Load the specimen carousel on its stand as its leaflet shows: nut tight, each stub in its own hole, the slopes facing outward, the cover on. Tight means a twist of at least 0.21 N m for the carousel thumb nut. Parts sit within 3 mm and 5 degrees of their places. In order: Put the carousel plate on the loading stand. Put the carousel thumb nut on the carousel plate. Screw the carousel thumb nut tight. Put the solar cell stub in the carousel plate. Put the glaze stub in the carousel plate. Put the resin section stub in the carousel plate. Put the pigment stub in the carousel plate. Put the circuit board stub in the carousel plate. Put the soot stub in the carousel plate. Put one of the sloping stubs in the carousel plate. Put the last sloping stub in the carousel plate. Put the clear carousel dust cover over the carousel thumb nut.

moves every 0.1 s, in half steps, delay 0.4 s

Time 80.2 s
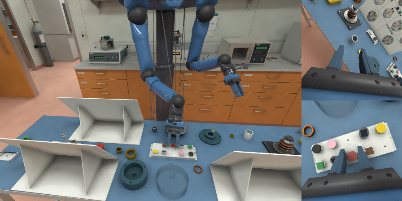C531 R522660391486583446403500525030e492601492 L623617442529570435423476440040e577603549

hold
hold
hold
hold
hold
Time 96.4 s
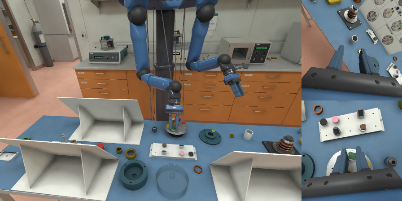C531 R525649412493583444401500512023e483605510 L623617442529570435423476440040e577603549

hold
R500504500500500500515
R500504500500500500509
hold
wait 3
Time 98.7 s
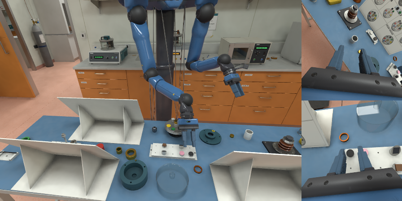C531 R542651379501568427400500499032e498598486 L623617442529570435423476440040e577603549

hold
R500512503
R500524503
R502528501
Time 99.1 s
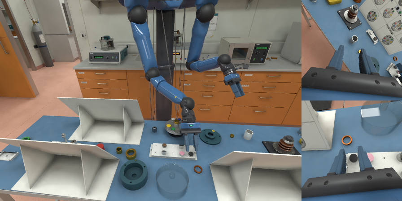C531 R543653377501567426400500498032e499597485 L623617442529570435423476440040e577603549

R500524500
R500514500
hold
hold
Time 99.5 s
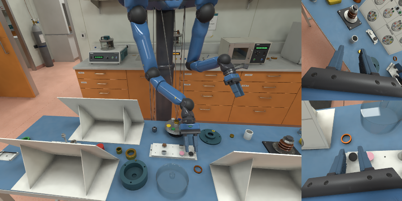C531 R543656377501567426400500498032e499597485 L623617442529570435423476440040e577603549

R499498502500500500468
hold
R500500500
hold
hold
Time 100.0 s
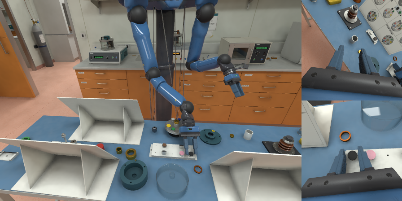C531 R543659377501567426400500498032e499597484 L623617442529570435423476440040e577603549

hold
hold
hold
R500484500
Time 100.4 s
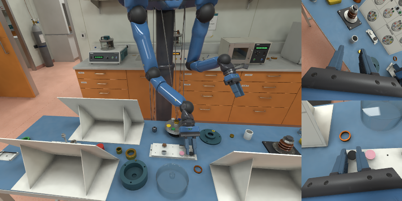C531 R543659377501567426400500498023e499597484 L623617442529570435423476440040e577603549

R499468502500504500500
R493450515500524500500
R487440533500544500500
R482446552500562500500
R478460567500572500500
R477474574500578503500
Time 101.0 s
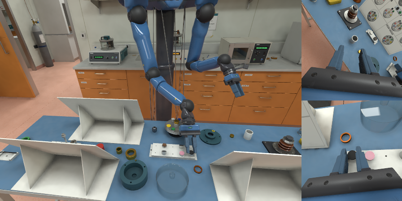C531 R543654378499567426400500502023e499597486 L623617442529570435423476440040e577603549

R477484577502578501500
R477490584500578500500
R477498587502574501500
R484508574502556501500
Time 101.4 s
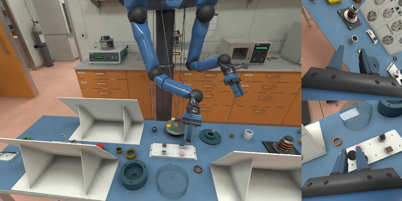C531 R539644388470567432409501541023e504597487 L623617442529570435423476440040e577603549

R490516554502536501500
R495522529502518501500
R497522510500506500500
R499514502
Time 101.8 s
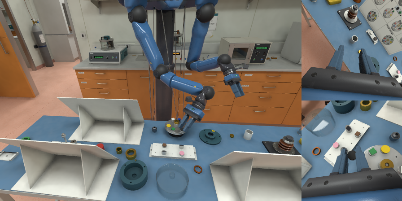C531 R534642408436567462450501586023e514591483 L623617442529570435423476440040e577603549

hold
hold
hold
R499506502
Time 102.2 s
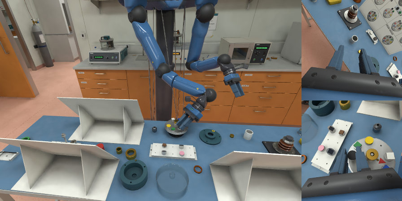C531 R533647413432567470460500592023e515590483 L623617442529570435423476440040e577603549

R500514500
R501516498
R500516500
R500508500
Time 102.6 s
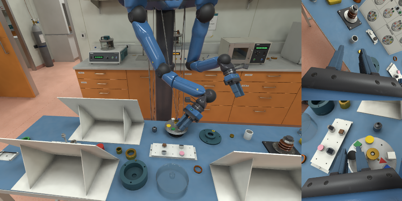C531 R533648413432567470460500592023e515590483 L623617442529570435423476440040e577603549

hold
hold
hold
R500506500500500500515
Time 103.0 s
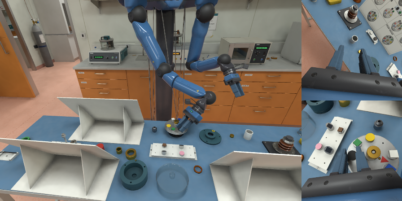C531 R533650413431567470461500592023e516589482 L623617442529570435423476440040e577603549

R500506500500500500509
hold
hold
R500490500
R499476502
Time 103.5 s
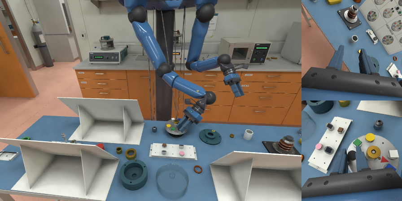C531 R533650413431566470461500592023e516589482 L623617442529570435423476440040e577603549

R489468488501500496500
R472472468503502490500
R457484451507506482500
R449498439510508475503
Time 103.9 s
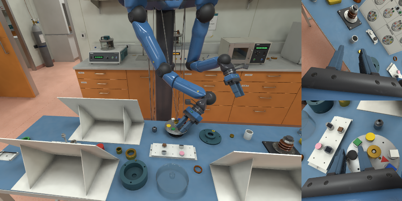C531 R533649413431567470460500592032e515590482 L623617442528570435423476440040e577603549

R445508431511508470500
R445514431511510468500
R447516435511510468500
R449516439510508472496
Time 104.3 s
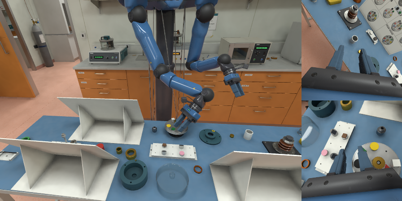C531 R526644405438575475463501593032e509591478 L623617442528570435423476440040e577603549

R456518449506506479500
R467516461504504488500
R482512478502502494506
R493504492
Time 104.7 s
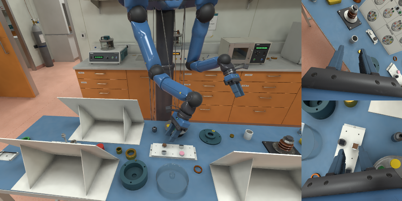C531 R514648390456589486470500596035e502587467 L623617442528570435423476440040e577603549

R500500500
hold
hold
hold
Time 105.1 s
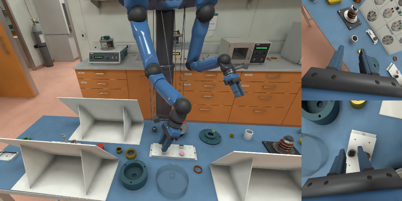C531 R508651382464593490473500596031e500584462 L623617442529570435423476440040e577603549

hold
R500524497
R500546497
R498542499
